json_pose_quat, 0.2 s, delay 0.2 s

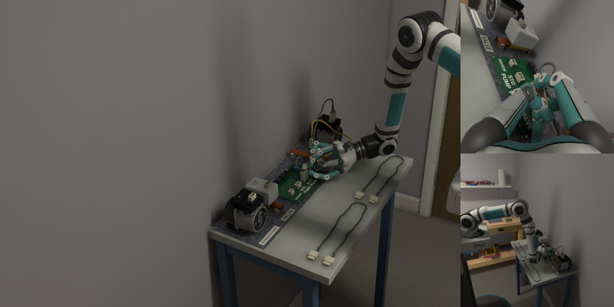R 635 -36 72, 72 67 -18, 62 -74 -25, 39, tips 0 28 100, 5 -4 140, 16 22 108, -16 22 108, -17 -6 146. Base. Camera -16 1241 1010, 52 -68 -52, -82 -56 -9
{"arm": {"position": [0.635, -0.036, 0.072], "rotation": [0.309, -0.747, -0.187, -0.559], "gripper": 0.039, "thumb": [0.000, 0.028, 0.100], "index": [0.005, -0.004, 0.140], "middle": [0.016, 0.022, 0.108], "ring": [-0.016, 0.022, 0.108], "little": [-0.017, -0.006, 0.146]}, "base": [0.000, 0.000, 0.000]}

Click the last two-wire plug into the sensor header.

{"arm": {"position": [0.636, -0.036, 0.072], "rotation": [0.308, -0.746, -0.187, -0.559], "index": [0.026, 0.000, 0.148], "middle": [0.016, 0.022, 0.109], "ring": [-0.016, 0.022, 0.109], "little": [-0.017, -0.005, 0.146]}}
